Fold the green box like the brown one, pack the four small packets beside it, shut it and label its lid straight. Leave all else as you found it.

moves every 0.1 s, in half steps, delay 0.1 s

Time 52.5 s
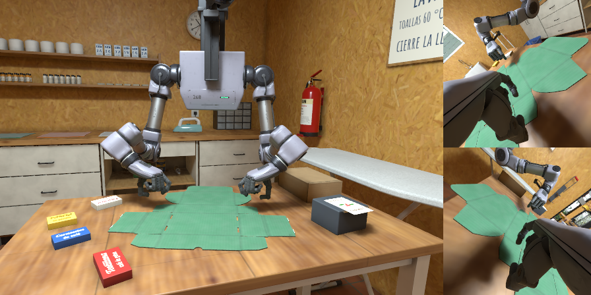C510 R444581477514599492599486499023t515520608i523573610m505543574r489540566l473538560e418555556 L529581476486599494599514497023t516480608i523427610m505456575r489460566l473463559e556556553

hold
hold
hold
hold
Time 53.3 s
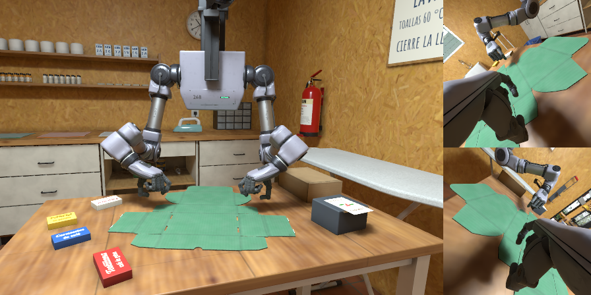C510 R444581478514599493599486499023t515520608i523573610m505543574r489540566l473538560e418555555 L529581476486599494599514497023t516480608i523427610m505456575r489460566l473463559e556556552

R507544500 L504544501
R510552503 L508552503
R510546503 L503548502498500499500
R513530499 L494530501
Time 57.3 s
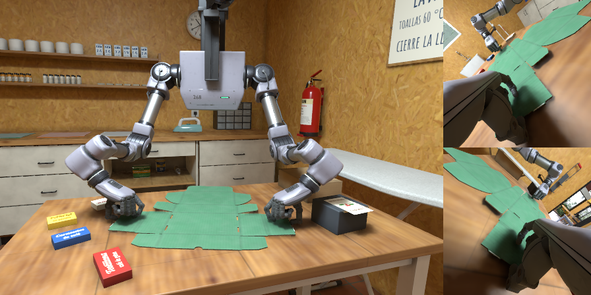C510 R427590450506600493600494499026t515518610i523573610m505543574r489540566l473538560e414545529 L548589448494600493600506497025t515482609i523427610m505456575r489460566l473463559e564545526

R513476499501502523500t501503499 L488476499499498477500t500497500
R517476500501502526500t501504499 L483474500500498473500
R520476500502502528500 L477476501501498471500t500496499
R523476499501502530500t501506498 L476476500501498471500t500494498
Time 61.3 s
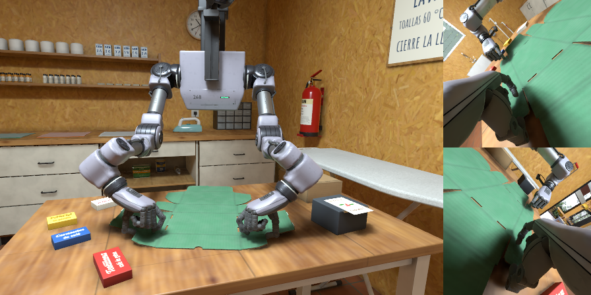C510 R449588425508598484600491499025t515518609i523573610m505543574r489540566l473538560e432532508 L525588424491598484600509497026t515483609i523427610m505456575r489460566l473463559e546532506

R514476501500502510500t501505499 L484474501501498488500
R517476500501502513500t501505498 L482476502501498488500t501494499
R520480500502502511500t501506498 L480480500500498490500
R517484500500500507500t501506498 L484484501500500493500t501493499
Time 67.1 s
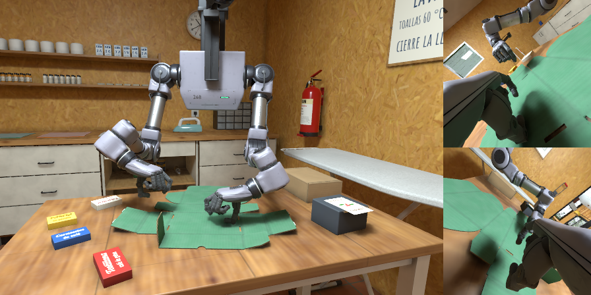C510 R448576466522597491598478500024t515520609i523573610m505543574r489540566l473538560e421553542 L498588449460591488592539493024t515480608i523427610m505456575r489460566l473463559e537549530

R500564564503500507500
R509560539
R514546515
R520524502 Lt500504501
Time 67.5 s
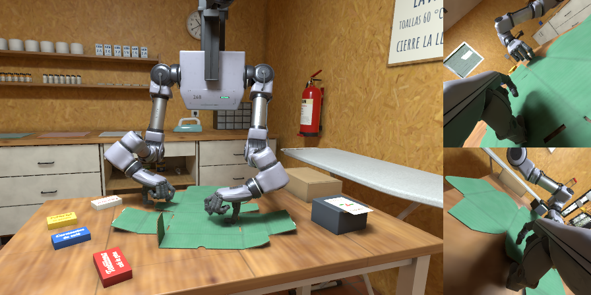C510 R448589478518598493598482499024t515520609i523573610m505543574r489540566l473538560e422556557 L498588450460591488592539493024t515480608i523427610m505456575r489460566l473463559e537549530

R523502499 Lt500504501
R520484500501500498500
R518470498501500496500
R524456500496500492500
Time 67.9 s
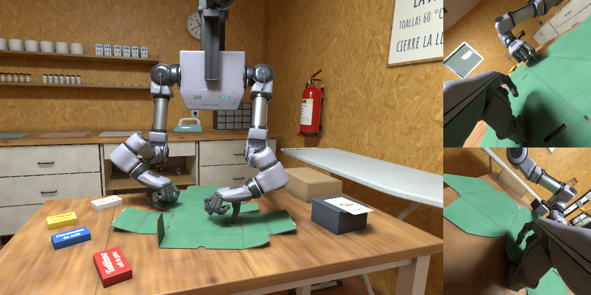C510 R452588478519598493598481499024t515519609i523573610m505543574r489540566l473538560e428557557 L498588449460591488592539493024t515480609i523427610m505456575r489460566l473463559e537549530

R534452500494498488500 Lt500504500
R543454502493498483500t500501499
R550462499494498481500
R556474501494498481500
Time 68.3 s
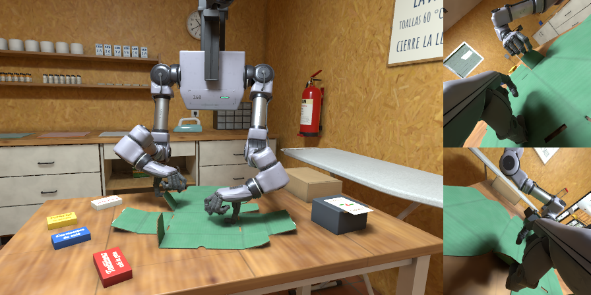C510 R460578478528595489596472501024t516519609i523573610m505543574r489540566l473538560e430557557 L498588449460591488592539493024t516480608i523427610m505456575r489460566l473463559e537549530

R559486501494498481500
R556500501497498480500
R550512499498498482500
R544522500501496481500 Lt500503501
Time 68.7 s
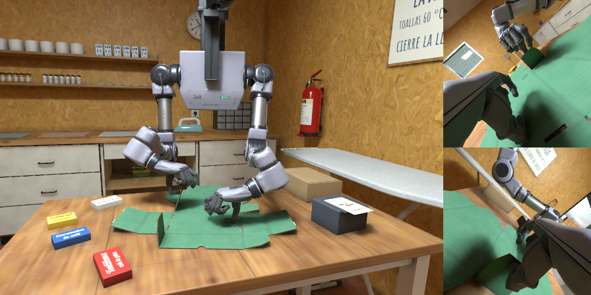C510 R473576478541590486591459504024t516519608i523573610m505543574r489540566l473538560e438557558 L498588449460591488592539493024t515481608i523427610m505456575r489460566l473463559e537549530

R534530500500498483500t500502500
R519534501499498487500
R508536503
R500538500
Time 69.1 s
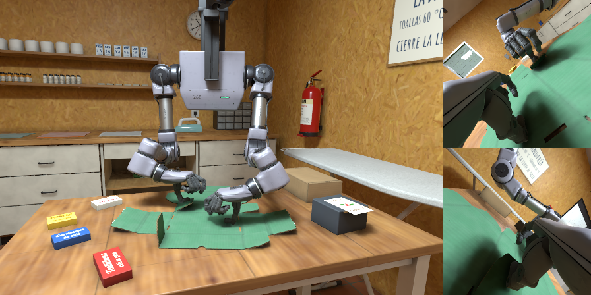C510 R479582478551585488586449506022t516521608i523573610m505543574r489540566l473538560e440557559 L498588449460591488592539493023t515480609i523427610m505456575r489460566l473463559e537549530

R493526500t500499500
R478486499500502510500
R468456497501504516500t499496501 Lt500504500
R457440494500502517500t500496501
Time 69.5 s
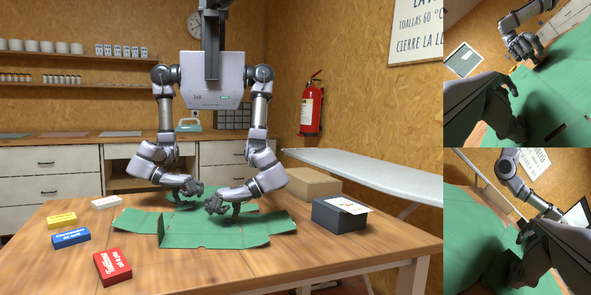C510 R476583478547587487588453505021t516522608i523573610m505543574r489540566l473538560e439557559 L498588449460591488592539493023t515480609i523427610m505456575r489460566l473463559e537549530

R453442493500502517500t500498501
R450444491501502516500
R456452493501502513500
R475474497
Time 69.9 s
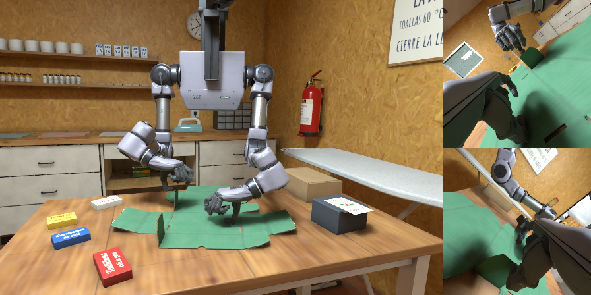C510 R465571476536592486593465503024t515519609i523573610m505543574r489540566l473538560e433557555 L498588449460591488592539493024t516480608i523427610m505456575r489460566l473463559e537549530

hold
Lt499503500
hold
R500500500
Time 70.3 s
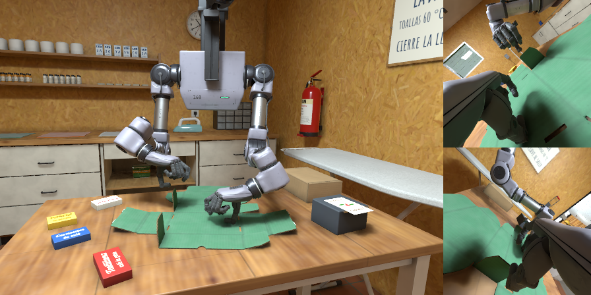C510 R463569476534593486594466503024t515519609i523573610m505543574r489540566l473538560e430557554 L498588449460591488592539493024t515480608i523427610m505456575r489460566l473463559e537549530

R505504489 L508500506502500501500
R523512462500498497500 L525470516505498494500
R540520435501498496500 L546446528507496487500
R547524421499498494500 L562448540505496486500t501499500
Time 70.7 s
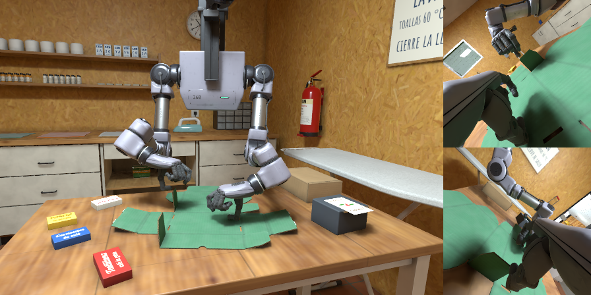C510 R466571470536592487593464504024t515519609i523573610m505543574r489540566l473538560e433556551 L501584452464593489593536495026t515483608i523427610m505456575r489460566l473463559e537550531

R545524424499498494500 L568472549505498486500t501497500
R542526432499498494500 L573486560504500488500
R537530443 L574494561505500489500
R524538460498500499500 L576500562504500488500
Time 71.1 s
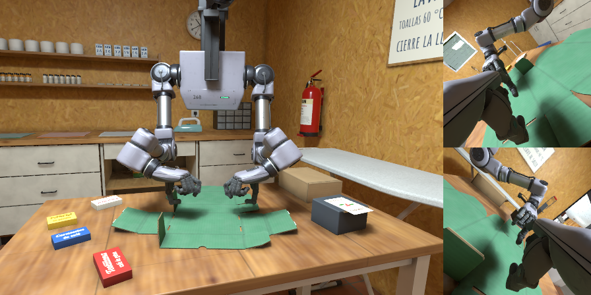C510 R476576454540591488592460506024t515519609i523573610m505543574r489540566l473538560e441551536 L517578463473596491596527497024t516481608i523427610m505456575r489460566l473463559e546554540

R512546479 L565512560504500488500
R502554494 L545538557503500490500
R498548499 L523556544503500492500
R497526500 L504556525501500496500
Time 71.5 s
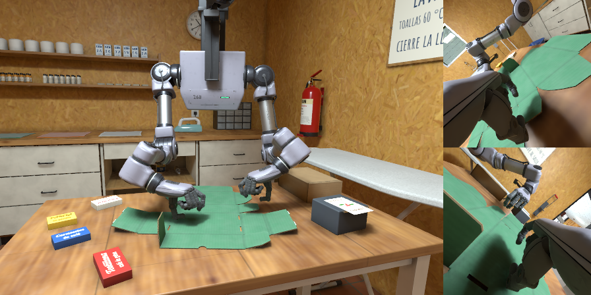C510 R479587450540591488591460506024t515519609i523573610m505543574r489540566l473538560e442549531 L529583476481598493598519498024t516481608i523427610m505456575r489460566l473463559e558556552

R498506499 L490540507
L483520503
R500504500501500498500 L480500500
L481484499500500503500
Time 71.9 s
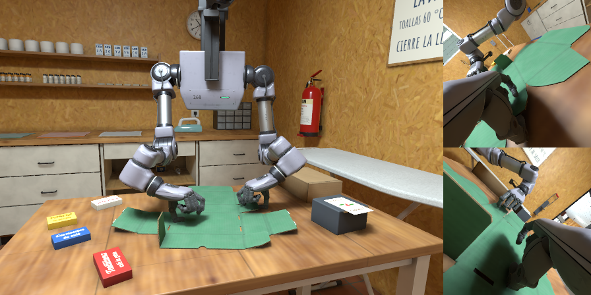C510 R478588450540591487592461506023t516520609i523573610m505543574r489540566l473538560e442549531 L527590478482598493598518498024t516481608i523427610m505456575r489460566l473463559e555557557

Rt499499499 L481470499499500504500
L476458500497500508500
L464452501495500514500
L457454501494502518500
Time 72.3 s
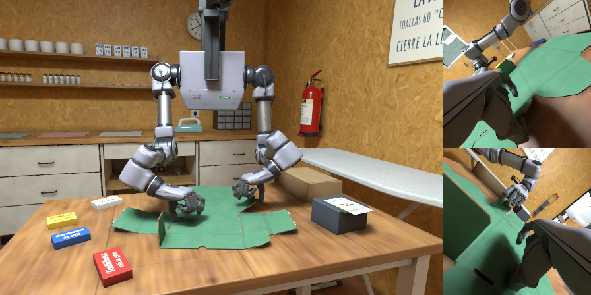C510 R479588450540591487592461505023t516520608i523573610m505543574r489540566l473538560e442549531 L522583478478597491598522498024t516481608i523427610m505456575r489460566l473463559e552557556

L453464500494502518500t500499500
Rt500499501 L446474500494502518500
R500504500500500497500 L444486502494502518500t499498500
L444498502497502518500
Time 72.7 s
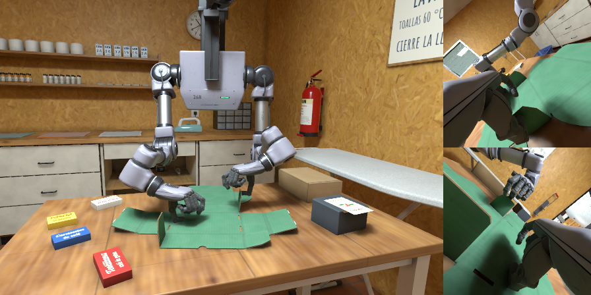C510 R479588450540591487592461505023t516520608i523573610m505543574r489540566l473538560e442549531 L511576478465593488594535495024t516481609i523427610m505456575r489460566l473463559e547557557

Rt499499501 L449510502499504519500
L457522501500504520500
L470530501500502517500
L480536500501500513500t501499500
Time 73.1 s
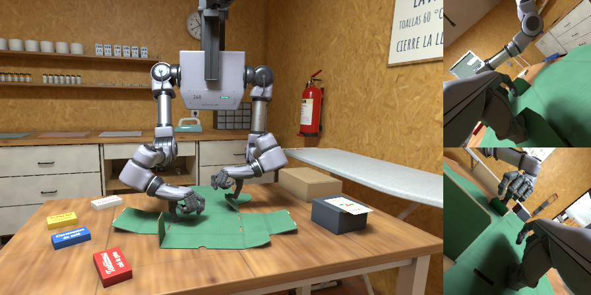C510 R478588450540591487592460505023t516520609i523573610m505543574r489540566l473538560e442549531 L500578478452587488588547493023t515480609i523427610m505456575r489460566l473463559e540557558

L492538501
L502538501t501500500
Rt499499500 L510522500500500497500
L528476496499498487500
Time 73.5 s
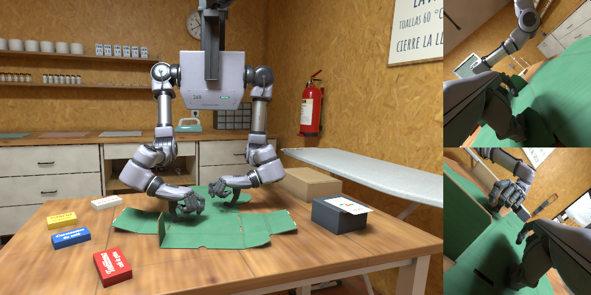C510 R478588450540591487592460505023t515520609i523573610m505543574r489540566l473538560e442549531 L498585478449585488586551493021t515478608i523427610m505456575r489460566l473463559e540557559

L546440491500498480500t500503500
R502504501t500498499 L558424485500498480500
L561436477501498481500
L555456461502498484500
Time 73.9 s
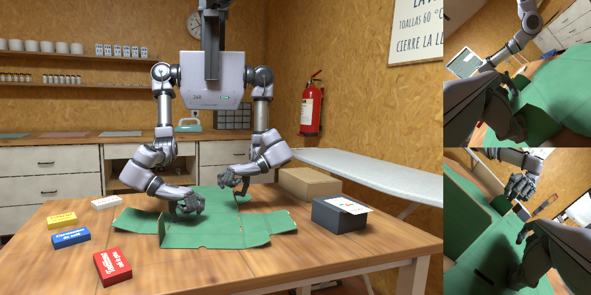C510 R479588450540591487592460505023t515520608i523573610m505543574r489540566l473538560e442549531 L509574476461591487592539494023t516480608i523427610m505456575r489460566l473463559e545557556

L551476440502498487500
L545492424503498490500
Rt500499501 L540502413503498490500
L537508408501500491500
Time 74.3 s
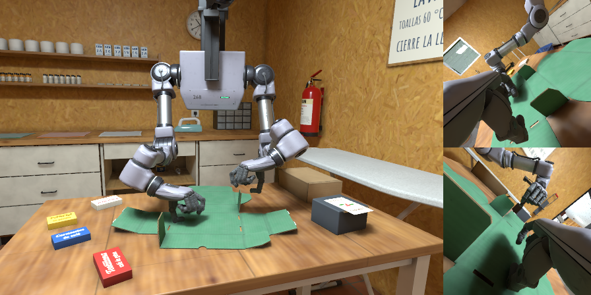C510 R479588450540591487592460505024t515519608i523573610m505543574r489540566l473538560e442549531 L520570462470595489595530496023t516480608i523427610m505456575r489460566l473463559e554554543

L533512410500500493500
L529518412496498492500
L523524410493498493500
L517530411491498491500
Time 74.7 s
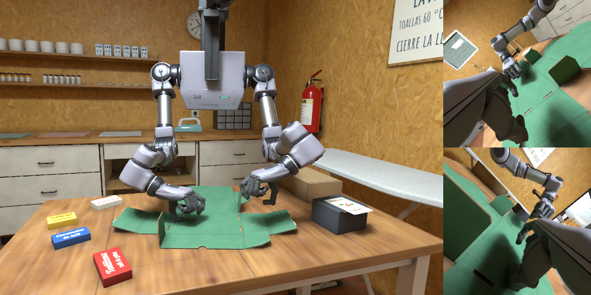C510 R479588450540591487592460505024t515519608i523573610m505543574r489540566l473538560e442549531 L527573443475596488597525497023t516480608i523427610m505456575r489460566l473463559e555546525

L514538419491498491500
L507554439494498491500
L499566460496498492500
L491560481496500495500
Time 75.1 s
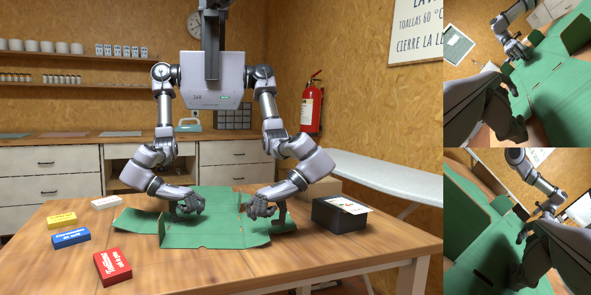C510 R479588450540591487592460505024t516519608i523573610m505543574r489540566l473538560e442549531 L530582427481597484598519497023t516480608i523427610m505456575r489460566l473463559e553536510

L486544495498500496500
L480522500
L477502501
L480486500496500502500
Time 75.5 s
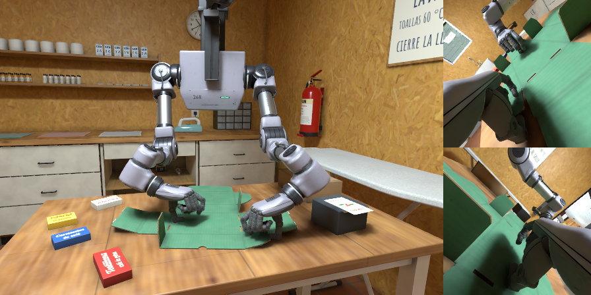C510 R479588450540591487592460505024t515519608i523573610m505543574r489540566l473538560e442549531 L527590425483597483598517497024t515480608i523427610m505456575r489460566l473463559e550534507

Rt500499500 L482472502494500505500
L476458502496502509500
Rt501500500 L467452501496504512500
L457454501495504516500
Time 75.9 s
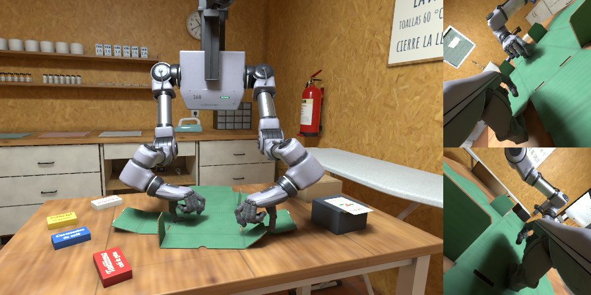C510 R479588450540591487592460505024t515519608i523573610m505543574r489540566l473538560e442549531 L522583425478596480598522495024t516481608i523427610m505456575r489460566l473463559e548536509

L450464504496504519500t500499500
L444474502496504519500
Rt500500501 L443486501496504519500
L444498502497504518500
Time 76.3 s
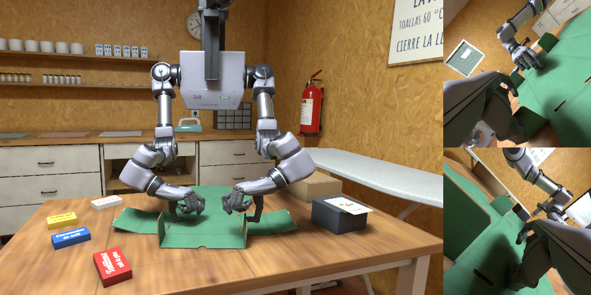C510 R479588450540591487592460505024t516520608i523573610m505543574r489540566l473538560e442549531 L510576425465591478594534491024t516481608i523427610m505456575r489460566l473463559e545537510

L450512504497504518500
Rt500500499 L459522502499504519500
L469530502500504517500
L482534502499504512500
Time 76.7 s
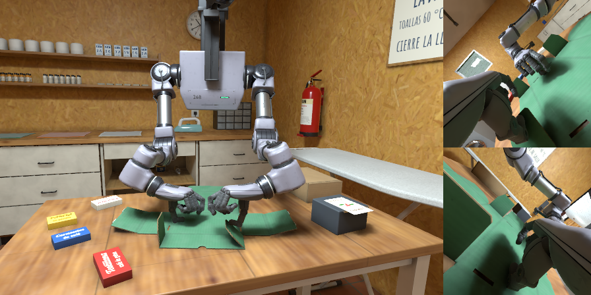C510 R478588450540591487592460505023t515520609i523573610m505543574r489540566l473538560e442549531 L500578426452585478588546488024t515480608i523427610m505456575r489460566l473463559e542536509

L492538501
L502538501499500502500
L509526501498500499500t500500501
L523486502500498490500
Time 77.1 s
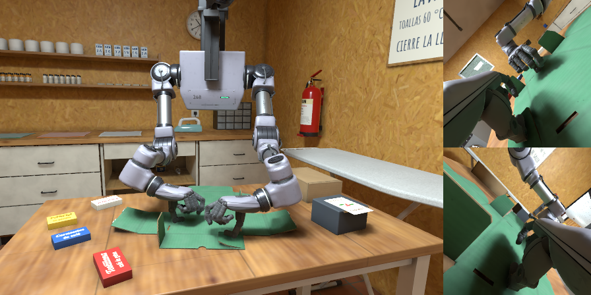C510 R478588450540591487592460505023t515520608i523573610m505543574r489540566l473538560e442549531 L498585426448583478586550486022t515478608i523427610m505456575r489460566l473463559e542533506

Rt500500501 L534456507500496483500t500502501
L543440509500494483500
L547442507501494486500
L553444506501496486500
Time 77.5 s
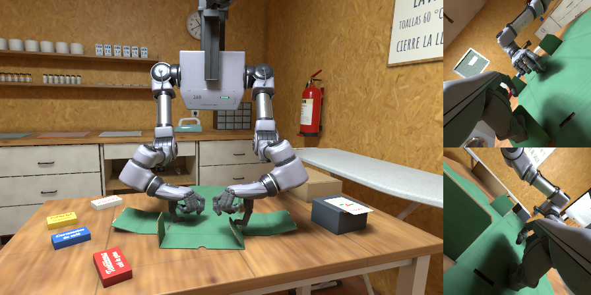C510 R478588450540591487592460505023t515520609i523573610m505543574r489540566l473538560e442549531 L506576427459588476591540489023t515480609i523427610m505456575r489460566l473463559e544538512

L545452506499498487500t500500499
L526472504500498493500
Rt500500499
hold
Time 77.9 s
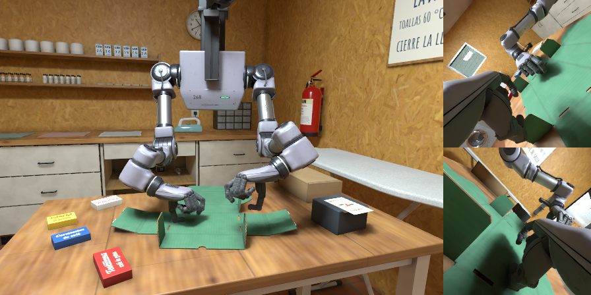C510 R479588450540591487592460505023t515520609i523573610m505543574r489540566l473538560e442549531 L514568428466591475594533491023t515480608i523427610m505456575r489460566l473463559e547540514

hold
hold
R500498500500500500500t500501500 L500500500501500498500
R496466495499500504500t500504501i499496500 L504494498504498491500t500496500i500504500
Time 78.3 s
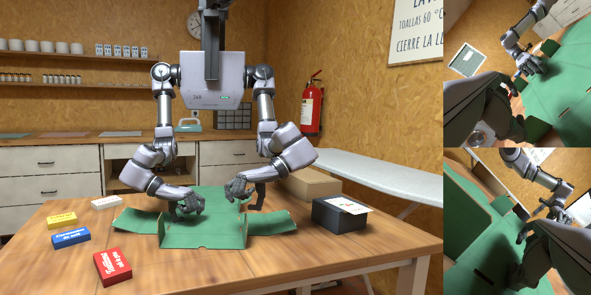C510 R478588450540591487592461505023t515520608i523573610m505543574r489540566l473538560e442549531 L514569428466591476594533491023t516480608i523427610m505456575r489460566l473463559e547540514

R491430486499500512500t500505501i499495500 L508490496506496482500t500495500i500505500
R479424470497502515500 L509492494506494482500i500505500
R470438459497502515500t500502500i500496500 L508496496505496486500i500504500
R463462446495502514500 L503506500503498492500i500503500
